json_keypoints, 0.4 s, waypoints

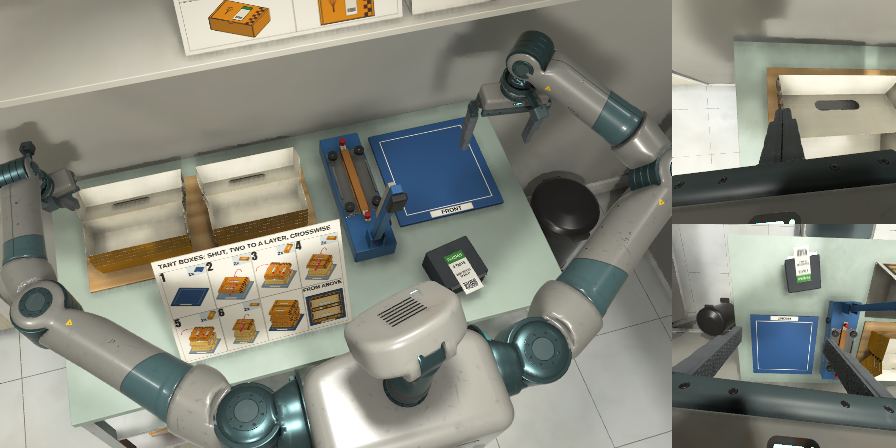R 554 -386 410, 0 0 -100, 11 99 0, 128. L 772 560 159, 27 -15 -95, 12 -97 19, 0. Base. Camera -165 203 1578, 45 -15 -88, -26 -97 3
{"right": {"points": [553.5, -386.2, 529.6, 545.9, -459.9, 409.7, 561.6, -312.8, 409.5]}, "left": {"points": [738.8, 578.2, 272.6, 772.9, 550.5, 160.5, 770.5, 570.0, 156.7]}, "base": [0.0, 0.0, 0.000]}

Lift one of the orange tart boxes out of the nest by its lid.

{"right": {"points": [553.1, -386.4, 529.7, 545.6, -460.2, 409.8, 561.3, -313.1, 409.6]}, "left": {"points": [738.7, 583.9, 277.0, 772.7, 551.6, 166.1, 770.3, 570.9, 161.5]}, "base": [0.0, 0.1, 0.000]}
